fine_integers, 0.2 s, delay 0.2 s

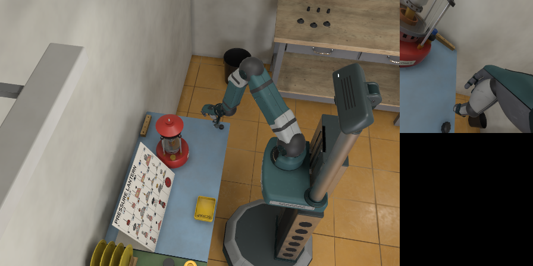R 439 -324 144, -2 -18 -98, 86 -50 8, 29, tips 15 16 124, 15 77 125, 6 43 74. Base. Camera 280 920 1763, 10 -57 -81, -99 -16 0
43906,-32381,14396,26006,14809,-1525,2930,1523,1611,12435,1497,7745,12523,638,4338,7407,0,0,0

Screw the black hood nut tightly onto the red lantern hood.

39293,-36114,6936,24914,15564,-3679,2961,1508,1612,12435,1501,7733,12523,640,4361,7368,-14,-2,-1
